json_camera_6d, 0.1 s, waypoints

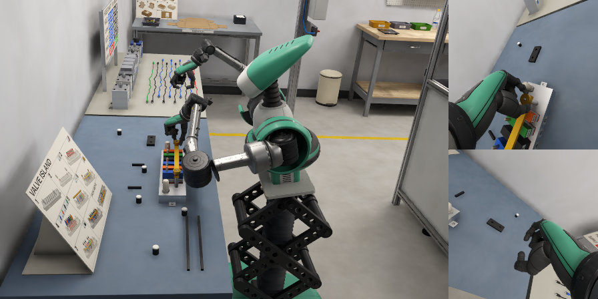R -188 -270 2068, -7 90 42, -99 -2 -11, 16, tips 17 25 106, 17 68 108, 7 44 74, -10 40 66, -21 39 59. L -192 -37 1857, -7 90 43, 82 30 -49, 12, tips 11 -26 125, 21 -61 126, 7 -44 70, -10 -42 62, -21 -41 57. Base. Camera 897, 7 -90 -44
{"right": {"position": [-0.188, -0.270, 2.068], "rotation": [0.092, 0.427, -0.900, -0.993, -0.024, -0.113], "gripper": 0.016, "thumb": [0.017, 0.025, 0.106], "index": [0.017, 0.068, 0.108], "middle": [0.007, 0.044, 0.074], "ring": [-0.010, 0.040, 0.066], "little": [-0.021, 0.039, 0.059]}, "left": {"position": [-0.192, -0.037, 1.857], "rotation": [0.570, -0.320, 0.756, 0.818, 0.301, -0.490], "gripper": 0.012, "thumb": [0.011, -0.026, 0.125], "index": [0.021, -0.061, 0.126], "middle": [0.007, -0.044, 0.070], "ring": [-0.010, -0.042, 0.062], "little": [-0.021, -0.041, 0.057]}, "base": [0.000, 0.000, 0.000]}

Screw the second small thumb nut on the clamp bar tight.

{"right": {"position": [-0.188, -0.270, 2.068], "rotation": [0.092, 0.427, -0.900, -0.993, -0.024, -0.112], "gripper": 0.017, "thumb": [0.017, 0.025, 0.106], "index": [0.017, 0.068, 0.108], "middle": [0.007, 0.044, 0.073], "ring": [-0.010, 0.040, 0.066], "little": [-0.021, 0.039, 0.059]}, "left": {"position": [-0.192, -0.037, 1.857], "rotation": [0.567, -0.324, 0.758, 0.821, 0.298, -0.486], "gripper": 0.000, "thumb": [0.010, -0.049, 0.121], "index": [0.023, -0.043, 0.121], "middle": [0.007, -0.044, 0.069], "ring": [-0.010, -0.042, 0.062], "little": [-0.021, -0.041, 0.056]}, "base": [0.000, 0.000, 0.000]}
